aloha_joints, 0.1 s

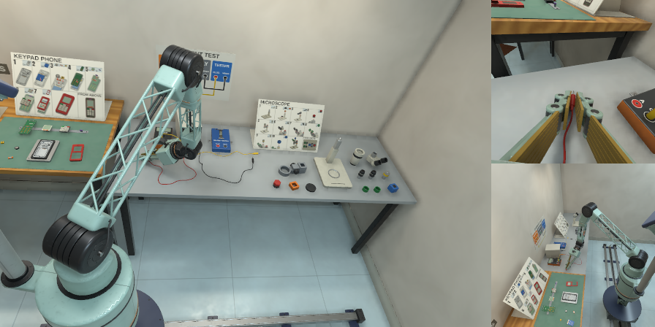R joints 17 54 119 84 54 9, 735 66 751, 23 77 -59, 96 -28 1, 11. Torso joints 37. Base. Camera -419 -396 1940, 73 -5 -69, 10 -98 17
[0.301, 0.939, 2.070, 1.462, 0.944, 0.152, 0.06, 0.037, 0.000, 0.000, 0.000]

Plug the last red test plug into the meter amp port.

[0.268, 0.881, 2.054, 1.362, 0.870, 0.230, 0.00, 0.037, 0.000, 0.000, 0.000]
